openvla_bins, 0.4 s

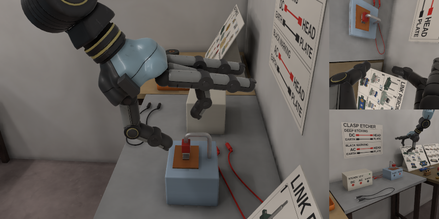R 35 26 545, 64 64 42, 77 -57 -30, 55, tips 0 -48 174, 30 125 157, 0 30 161, -30 125 157. Camera 547, -5 -88 -46

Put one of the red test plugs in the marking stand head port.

135 122 153 91 82 122 53 128 138 119 128 128 128 128 126 128 128 128 128
